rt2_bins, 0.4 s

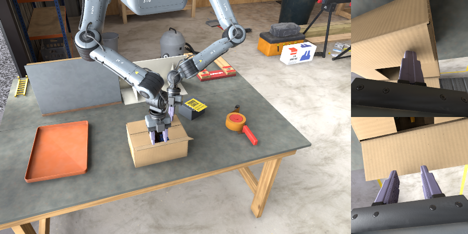R 517 -201 215, 2 1 -100, 12 99 1, 43. L 335 -64 152, 33 -26 -91, 61 79 0, 0. Base. Camera 1311 -503 999, -71 34 -62, 42 91 1

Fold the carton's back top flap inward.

0 145 122 95 128 131 126 254 128 128 128 128 128 128 255 128 128 128
